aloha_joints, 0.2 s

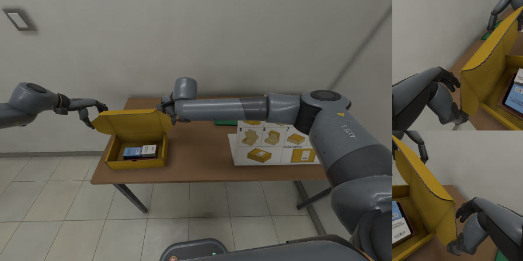R joints 74 41 -79 99 47 -53 66, 624 50 921, 1 10 -99, 92 39 5, 57, tips 14 8 123, 27 81 125, 6 81 125, -16 81 121. L joints 91 80 -124 78 -13 30 117, 640 351 920, -1 -11 -99, -87 48 -5, 56, tips 14 -8 123, 27 -81 124, 6 -81 125, -16 -81 121. Torso joints 626. Base. Head -7 49. Camera 127 -10 1378, 66 -8 -75, -12 -99 0
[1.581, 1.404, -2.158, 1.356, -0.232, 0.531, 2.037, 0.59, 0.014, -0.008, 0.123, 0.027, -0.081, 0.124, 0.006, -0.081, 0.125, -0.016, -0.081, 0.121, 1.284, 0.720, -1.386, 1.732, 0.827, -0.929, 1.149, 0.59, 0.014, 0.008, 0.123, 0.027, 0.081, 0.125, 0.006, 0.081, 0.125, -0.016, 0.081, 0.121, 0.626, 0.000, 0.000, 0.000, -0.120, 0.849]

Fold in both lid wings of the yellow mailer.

[1.578, 1.411, -2.155, 1.374, -0.233, 0.553, 2.030, 0.50, 0.022, -0.017, 0.123, 0.027, -0.081, 0.124, 0.006, -0.081, 0.125, -0.016, -0.081, 0.121, 1.276, 0.715, -1.382, 1.744, 0.839, -0.913, 1.141, 0.49, 0.023, 0.018, 0.123, 0.026, 0.081, 0.125, 0.006, 0.082, 0.125, -0.016, 0.081, 0.121, 0.626, 0.000, 0.000, 0.000, -0.120, 0.849]
